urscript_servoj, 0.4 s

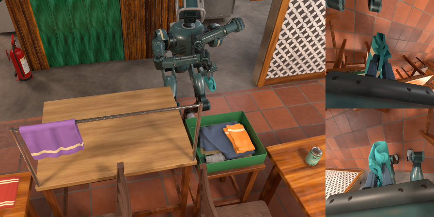R joints 94 14 -75 81 105 -91 -112, 456 41 953, -12 33 -94, 0 -94 -34, 12. L joints 132 9 -106 111 121 -91 88, 327 45 955, 12 35 -93, 1 93 35, 13. Torso joints 254. Base. Camera 1981 -677 2242, -70 18 -69, 23 97 1
servoj([1.6486, 0.2422, -1.3025, 1.4051, 1.8390, -1.5925, -1.9482]) # right
rq_move(227) # right
servoj([2.3089, 0.1640, -1.8473, 1.9331, 2.1143, -1.5967, 1.5364]) # left
rq_move(224) # left
set_torso([0.254])
set_base([0.000, 0.000, 0.0000])

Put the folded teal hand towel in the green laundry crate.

servoj([1.6498, 0.2414, -1.3027, 1.4047, 1.8395, -1.5950, -1.9490]) # right
rq_move(237) # right
servoj([2.3092, 0.1661, -1.8461, 1.9343, 2.1154, -1.5952, 1.5383]) # left
rq_move(237) # left
set_base([0.084, 0.021, 0.0001])
